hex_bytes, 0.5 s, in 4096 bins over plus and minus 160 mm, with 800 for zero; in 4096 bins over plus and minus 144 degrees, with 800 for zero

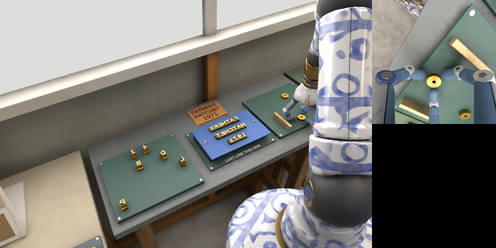R 361 665 685, 0 100 -1, -57 0 82, 35, tips 0 -26 133, 23 12 133, -22 12 133. Base. Camera 665, -4 69 72, 100 6 0

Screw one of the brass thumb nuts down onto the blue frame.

800800800800800800DC18008418007C77E48018257E3803800800800
